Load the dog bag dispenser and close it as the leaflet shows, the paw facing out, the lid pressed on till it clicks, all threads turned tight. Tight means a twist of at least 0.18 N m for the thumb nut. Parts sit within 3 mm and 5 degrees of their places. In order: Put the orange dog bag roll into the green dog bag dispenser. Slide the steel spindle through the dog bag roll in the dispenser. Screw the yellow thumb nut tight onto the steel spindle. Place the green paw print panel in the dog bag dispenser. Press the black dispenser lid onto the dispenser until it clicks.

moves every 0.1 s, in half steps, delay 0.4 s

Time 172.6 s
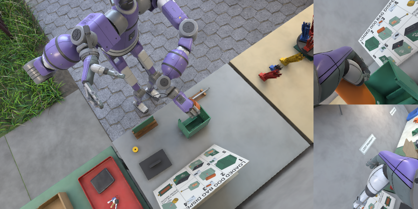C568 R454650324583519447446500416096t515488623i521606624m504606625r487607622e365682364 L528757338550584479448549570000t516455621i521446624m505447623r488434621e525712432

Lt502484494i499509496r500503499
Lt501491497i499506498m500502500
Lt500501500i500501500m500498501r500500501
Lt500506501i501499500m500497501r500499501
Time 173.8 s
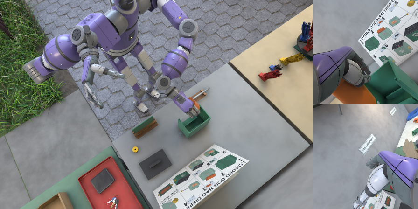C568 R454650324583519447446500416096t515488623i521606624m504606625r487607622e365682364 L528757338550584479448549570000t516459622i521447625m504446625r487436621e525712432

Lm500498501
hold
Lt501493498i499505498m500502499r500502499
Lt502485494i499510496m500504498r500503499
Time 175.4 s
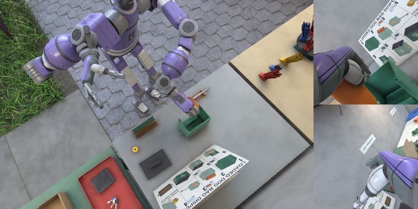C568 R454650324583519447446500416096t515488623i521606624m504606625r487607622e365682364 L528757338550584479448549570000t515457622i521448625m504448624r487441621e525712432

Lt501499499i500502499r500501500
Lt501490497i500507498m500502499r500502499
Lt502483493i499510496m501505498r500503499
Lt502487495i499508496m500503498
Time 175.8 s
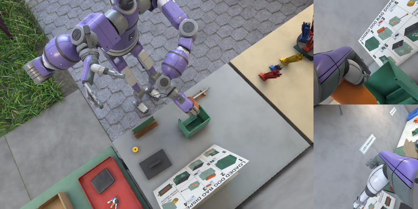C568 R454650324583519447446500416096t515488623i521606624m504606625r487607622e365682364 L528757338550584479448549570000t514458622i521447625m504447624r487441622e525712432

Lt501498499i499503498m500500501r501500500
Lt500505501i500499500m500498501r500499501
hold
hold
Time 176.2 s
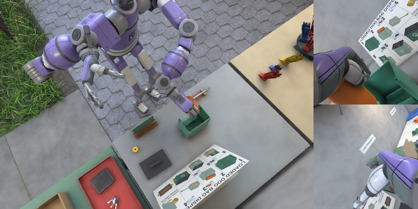C568 R454650324583519447446500416096t515488623i521606624m504606625r487607622e365682364 L528757338550584479448549570000t515455621i522448625m504448624r487442621e525712432

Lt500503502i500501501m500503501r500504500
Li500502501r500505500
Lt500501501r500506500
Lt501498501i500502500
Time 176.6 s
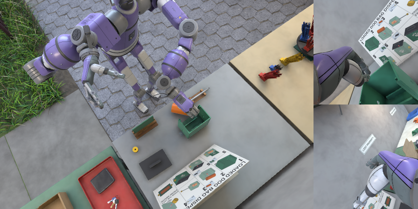C568 R454650324583519447446500416096t515488623i521606624m504606625r487607622e365682364 L528757338550584479448549570000t514458622i521446625m504447625r488442622e525712432

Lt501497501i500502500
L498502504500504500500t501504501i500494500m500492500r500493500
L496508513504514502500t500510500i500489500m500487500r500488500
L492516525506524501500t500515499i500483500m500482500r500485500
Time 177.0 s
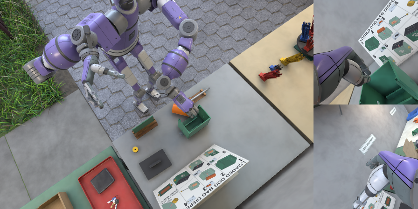C568 R454650324583519447446500416096t515488623i521606624m504606625r487607622e365682364 L528757338550584479448549570000t514461624i521448626m504450626r487447622e525712432

L488522532510534503500t500517500i500482500m500486500r500485500
L484526537512540504500t500518500i500482500m500484500r500484500
L479530541513546504500t500518500i500482499m500483500r500482500
L478532545513550504500t500518500i500482500m500481500r500484500
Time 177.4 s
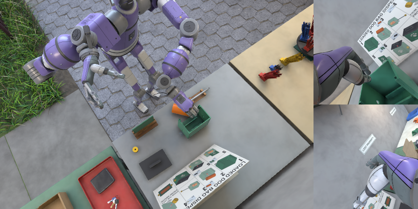C568 R454650324583519447446500416096t515488623i521606624m504606625r487607622e365682364 L528757339549584477450548572006t515464625i521444626m504443625r487442622e527712433

L479532547512550504500t500514500i500486500m500485500r500484500
L479532546510546503500
L477536547509542504500
L478534545507538504500
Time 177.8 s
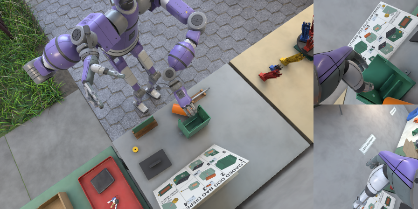C568 R454650324583519447446500416096t515488623i521606624m504606625r487607622e365682364 L524763346540587472472541587049t515486625i521420626m504422626r487422622e537711443

L481532542505534503500e522512542
L485528535505528503500e518520540
L490522524503524504500e513516529
L494512513503516504500e507506517
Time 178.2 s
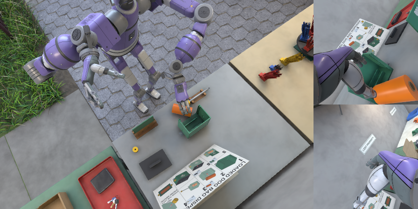C568 R454650324583519447446500416096t515488623i521606624m504606625r487607622e365682364 L519770355528590467502534594077t515499625i521407626m504407626r487406622e545709454

L498506504502508501500
L500500500
hold
hold
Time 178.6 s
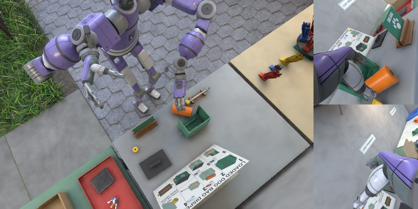C568 R454650324583519447446500416096t515488623i521606624m504606625r487607622e365682364 L515775362519592465521532593078t515500625i521407626m504407626r487406622e549712462

L504520493e496524500
L508542484e489548499
L511554479500502500500e483564498
L511552479e480566499
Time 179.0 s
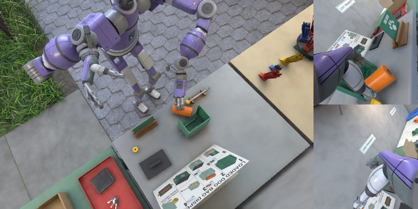C568 R454650324583519447446500416096t515488623i521606624m504606625r487607622e365682364 L515776363517592465524531592078t515500625i521407626m504407626r487406622e549712462

L509546482e480558499
L506534487
L504518493
hold
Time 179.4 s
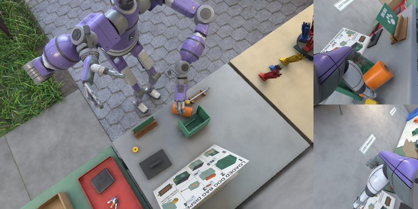C568 R454650324583519447446500416096t515488623i521606624m504606625r487607622e365682364 L517784360517592465525531592078t515500625i521407626m504407626r487406622e547720462

hold
hold
Lt500496500i500503500m500505500r500504500
hold
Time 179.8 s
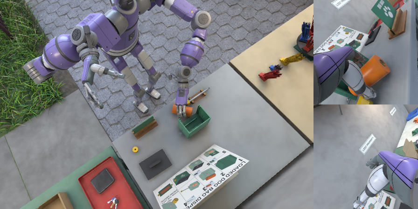C568 R454650324583519447446500416096t515488623i521606624m504606625r487607622e365682364 L518790357517592465525531592078t515500625i521407626m504407626r487406622e544728461

Lm500505500r500504500
Lt500496500i500503500m500505500r500504500
Lm500505500r500504500
Lt500497500i500503500m500505500r500504500
Lt500497500i500503500m500505500r500504500
Lt500497500i500503500m500505500r500504500
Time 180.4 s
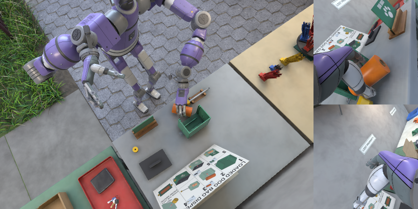C568 R454650324583519447446500416096t515488623i521606624m504606625r487607622e365682364 L518790357517592464525531592071t515496625i521409626m504412626r487410622e544729461

Lt500496500i500503500m500505500r500505500
Li500503500m500501500r500505500
Lt500496500i500503500r500505500
Lt500501500i500504500r500505500
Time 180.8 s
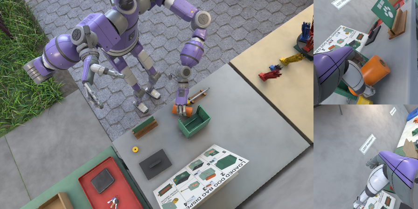C568 R454650324583519447446500416096t515488623i521606624m504606625r487607622e365682364 L518790357517592464525531592062t515493625i521413626m504418626r487415622e544728461

Li500504500r500506500
Li500504500r500506500
Li500505500r500500499
Li500506500
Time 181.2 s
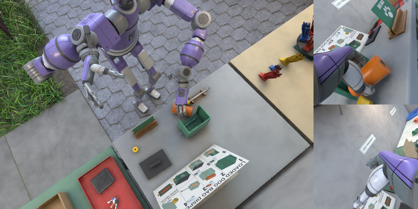C568 R454650324583519447446500416096t515488623i521606624m504606625r487607622e365682364 L518790357517592464525531592056t515489625i521417626m504420626r487421622e544728461

Li500506500
Lt500494499i500503499m500502499r500501500
Lt501485499i500506499m500505499r500501500
Lt502477498i499510498m500506499r500502500
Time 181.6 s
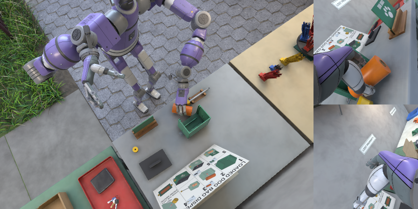C568 R454650324583519447446500416096t515488623i521606624m504606625r487607622e365682364 L518790357517592464525531592055t515491625i521422626m504420626r487425622e544728461

L500488500t502478498i499513498m500505499r500503500
L500464500500498500500t502477497i499516497m500507499
L498438495499488502500t501477496
L497418487498470504500r500503500
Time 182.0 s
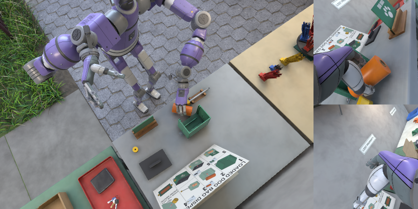C568 R454650324583519447446500416096t515488623i521606624m504606625r487607622e365682364 L518790357517592464525531592051t515489624i521423626m504423625r487424621e544728461

L496406480497454505500t500477496
L500394473496444504500
L509398469492442503500
L521414466489444499500
